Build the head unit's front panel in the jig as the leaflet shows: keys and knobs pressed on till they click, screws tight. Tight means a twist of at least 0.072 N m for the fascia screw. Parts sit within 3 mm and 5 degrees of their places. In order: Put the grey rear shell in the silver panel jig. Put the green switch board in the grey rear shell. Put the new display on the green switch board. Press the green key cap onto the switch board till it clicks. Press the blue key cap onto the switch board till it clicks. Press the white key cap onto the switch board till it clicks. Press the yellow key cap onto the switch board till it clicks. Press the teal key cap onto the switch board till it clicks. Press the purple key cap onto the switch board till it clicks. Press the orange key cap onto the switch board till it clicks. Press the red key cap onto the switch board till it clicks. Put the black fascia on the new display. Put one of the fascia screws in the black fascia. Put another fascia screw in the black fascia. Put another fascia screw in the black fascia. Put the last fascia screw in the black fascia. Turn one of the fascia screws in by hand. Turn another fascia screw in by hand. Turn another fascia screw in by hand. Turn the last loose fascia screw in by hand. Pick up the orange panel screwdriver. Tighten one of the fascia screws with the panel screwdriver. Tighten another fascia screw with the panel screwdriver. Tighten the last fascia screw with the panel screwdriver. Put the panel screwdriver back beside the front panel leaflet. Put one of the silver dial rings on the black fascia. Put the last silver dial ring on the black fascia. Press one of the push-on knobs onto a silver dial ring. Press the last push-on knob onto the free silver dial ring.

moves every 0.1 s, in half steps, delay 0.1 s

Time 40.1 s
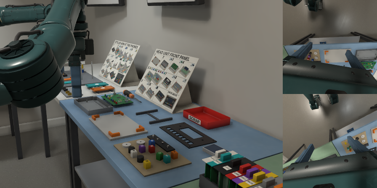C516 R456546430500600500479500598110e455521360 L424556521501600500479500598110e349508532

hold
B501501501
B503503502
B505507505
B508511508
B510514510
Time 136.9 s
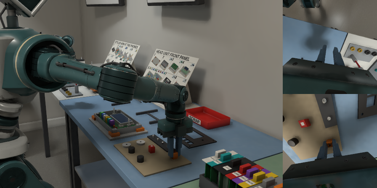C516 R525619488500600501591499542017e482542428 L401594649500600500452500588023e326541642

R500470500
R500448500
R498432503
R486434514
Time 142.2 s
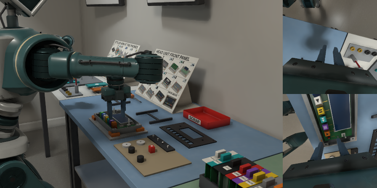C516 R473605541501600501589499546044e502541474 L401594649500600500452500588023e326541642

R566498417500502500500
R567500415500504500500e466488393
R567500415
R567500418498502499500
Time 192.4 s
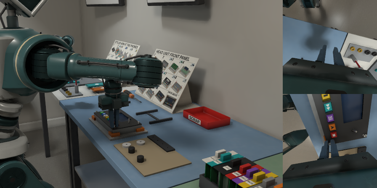C516 R469612535501600501588499547008e501543467 L401594649500600500452500588023e326542642

R497508498
R498510499
R498510499
R498512499
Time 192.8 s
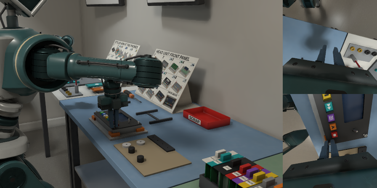C516 R469612535501600501588498547008e501543467 L401594649500600500452500588023e326541642

hold
hold
hold
R501506496
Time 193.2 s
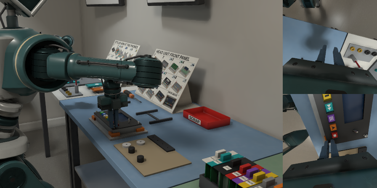C516 R468612535501600502588498547008e501543467 L401594649500600500452500588023e326541642

R501504496
R502504497
hold
R503504499
R502504501
R499502502
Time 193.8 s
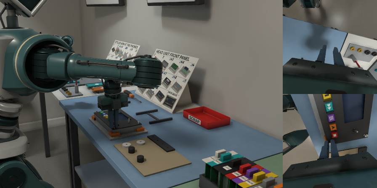C516 R469612535500600501588499547008e501543467 L401594649500600500452500588023e326541642

hold
R497504501
R497504498
hold
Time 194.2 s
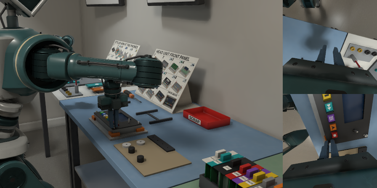C516 R468612535501600501588499547008e501543468 L401594649500600500452500588023e326541642

R499504497
hold
R499506497
R501508498
R501510498
Re501496503
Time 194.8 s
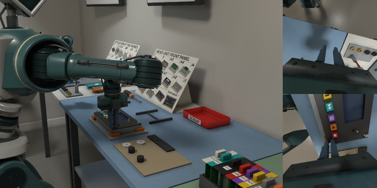C516 R468612535501600501588499547008e501543467 L401594649500600500452500588023e326541642

hold
hold
hold
R502506497
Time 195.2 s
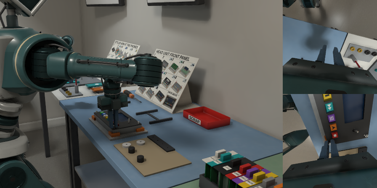C516 R468612535501600501588499547008e501542467 L401594649500600500452500588023e326541642

R503504495
R504504498
hold
R503504502
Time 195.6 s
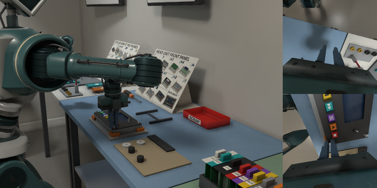C516 R469612534500600501588499547008e501542467 L401594649500600500452500588023e326541642

R502504504
R498504503
hold
R496504499
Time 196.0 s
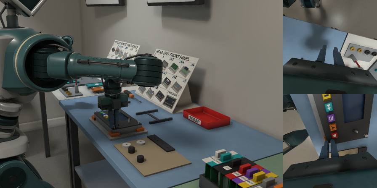C516 R469612535501600501588499547008e501542468 L401594649500600500452500588023e326541642

R495502497
R498502496
R501504496
hold
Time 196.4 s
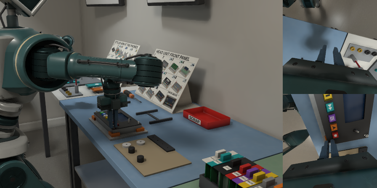C516 R468612535501600501588499547008e501543468 L401594649500600500452500588023e326541642

R501506498
R503508499
hold
hold
R502504501
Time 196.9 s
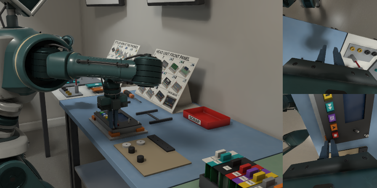C516 R468612534500600501588499547008e501543467 L401594649500600500452500588023e326541642

R503500499
R503496499
R503494499
R503498499
